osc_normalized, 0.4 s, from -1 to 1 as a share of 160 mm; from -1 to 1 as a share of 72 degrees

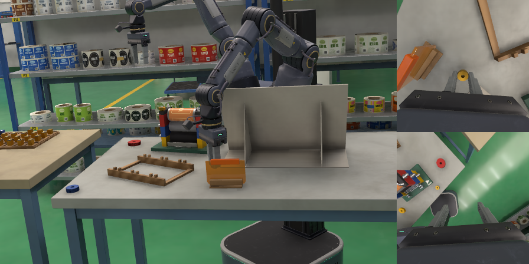R 428 -374 322, 0 0 -100, 0 -100 0, 70. L 593 284 43, 0 0 -100, -23 -97 0, 26. Base. Camera 1567 1494 565, -58 -77 -26, -78 62 -8

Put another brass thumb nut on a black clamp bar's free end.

[0.000, 0.000, 0.000, 0.000, 0.000, 0.000, -0.28, -0.007, -0.016, 0.635, 0.001, -0.002, 0.007, 0.99, 0.000, 0.000, 0.000]
